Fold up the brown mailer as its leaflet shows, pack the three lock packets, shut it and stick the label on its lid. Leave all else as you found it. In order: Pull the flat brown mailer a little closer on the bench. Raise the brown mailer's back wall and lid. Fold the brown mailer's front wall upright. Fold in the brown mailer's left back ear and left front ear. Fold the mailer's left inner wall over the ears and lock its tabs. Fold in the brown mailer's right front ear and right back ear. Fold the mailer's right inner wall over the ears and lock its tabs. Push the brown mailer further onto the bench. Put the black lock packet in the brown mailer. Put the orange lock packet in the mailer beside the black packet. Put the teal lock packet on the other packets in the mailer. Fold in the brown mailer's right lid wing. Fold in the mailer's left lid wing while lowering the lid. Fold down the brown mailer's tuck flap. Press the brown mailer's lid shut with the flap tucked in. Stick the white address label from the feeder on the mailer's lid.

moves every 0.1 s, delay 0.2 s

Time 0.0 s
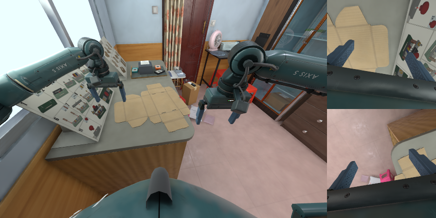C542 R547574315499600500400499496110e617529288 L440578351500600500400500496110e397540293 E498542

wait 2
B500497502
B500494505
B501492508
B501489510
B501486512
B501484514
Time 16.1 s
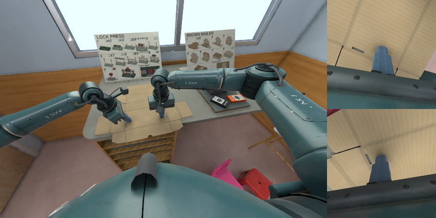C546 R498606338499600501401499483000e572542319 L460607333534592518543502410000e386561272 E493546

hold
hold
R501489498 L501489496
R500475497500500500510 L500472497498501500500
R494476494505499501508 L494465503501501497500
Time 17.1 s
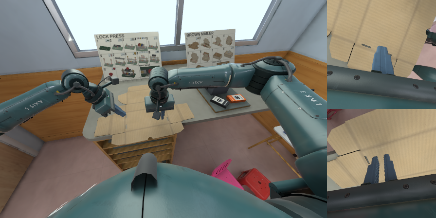C546 R495599330497599513402499482017e572537319 L454593333543589517538499407000e382556268 E493546

R475500473519496504500 L444490524507507478500
R491500491 L443492524508507477500
R500501500501500501500 L457495518507506482500
L480498508504503492500
hold
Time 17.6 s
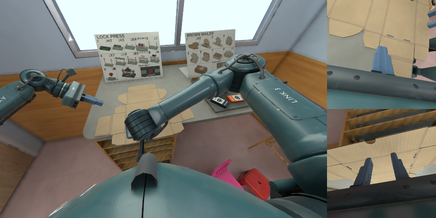C546 R482600314488587548403500476040e555536320 L426587344575564519526499404000e378559259 E493546

L501500500500500500500
hold
hold
hold
R500507499 L501515516501498495500
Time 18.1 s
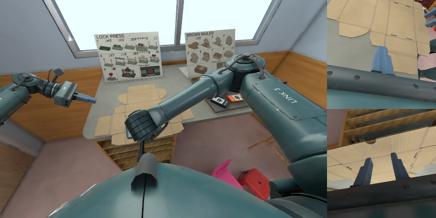C546 R482600314488586549403500476040e555536320 L421586346580557520524500403000e379560260 E493546

R500513497500501500500 L501529530503495489500
R499514498 L502531529503494489500
R500512499 L502523521503494492500
R500511499 L504517515502495493500
R500510500 L505516511501495494500
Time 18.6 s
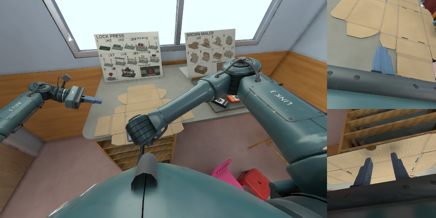C546 R482604314488586549403500477040e554539320 L421595355585547525529500404000e385566266 E493546

R500509501 L505512509502495496500
R499507501 L504507506501496498500
L503503504501498499500
hold
R500501500
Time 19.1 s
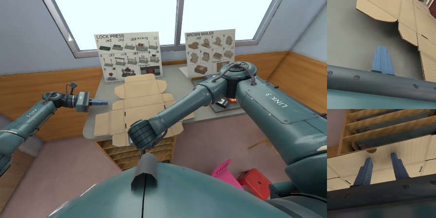C546 R482609314488586549403500477040e553541320 L424603361586538534537500407000e389572269 E493546

hold
L503500500
L521500504500505498500
L540499510501510495500
L552494514503510491500
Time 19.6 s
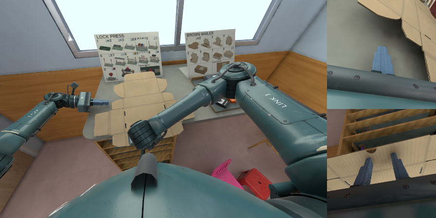C546 R482609314488586549403500477040e553541320 L425603361586537534537500407000e389572269 E493546

R500499501 L552491513504508487500
R500490502 L539490510503505487500
R499481505501500500503 L523492506502502491500
R493479510505501501500 L510495503501500495500
R487482516511503502508 L503499501
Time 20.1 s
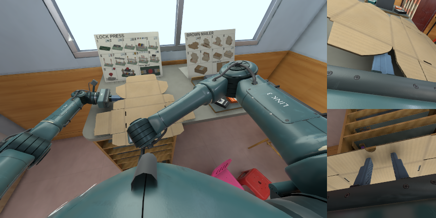C546 R482606314488586549403500477040e553540320 L449599368596518523523500403000e404575282 E493546

R478487523522505504500
R473493528531505505500
R476504526528504505500
R485514522519502504500
R494518513510501502500
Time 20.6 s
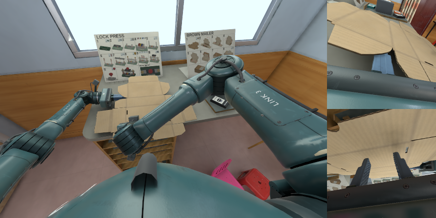C546 R472599325488563577401501484049e542537318 L451599368596515523523500403000e406576283 E493546

R499516504
R501515500
hold
hold
hold
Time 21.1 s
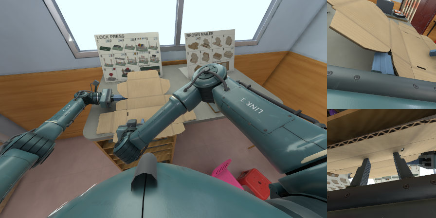C546 R468604330487550585401499486049e534542316 L450599368596516523523500403000e406576283 E493546

L509497496501508500500
R502513501 L516497490500514500500
R503513501 L516499483499515500500
L510500479500512500500
L506500478500508502500
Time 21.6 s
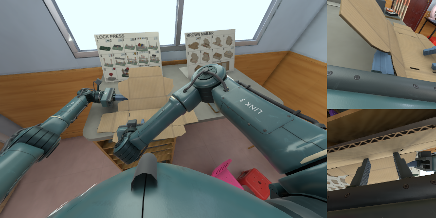C546 R468605331487550585401499486049e534542316 L454598365598516511511500401000e409574286 E493546

L505500478499504505500
L504498478499502507500
L505499478499501509500
L505500479499500510500
L505502478500501510500
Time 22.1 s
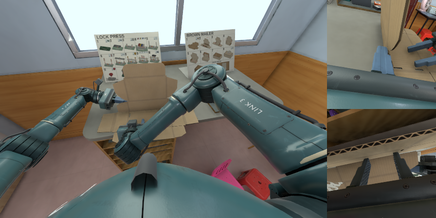C546 R469605331487550586401499486049e534542316 L457596355597523502502500400000e403576281 E493546

L505505477500500509500e479495482
L505508478499499509500
L504510482498499507500
L503510489499499504500
L501508495499499502500
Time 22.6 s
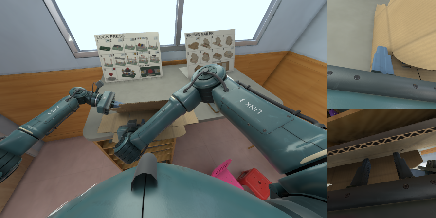C546 R469605331487550586401499486049e534542316 L459597345592540504504501400000e392574271 E493546

L501507498
L501507499
hold
hold
hold
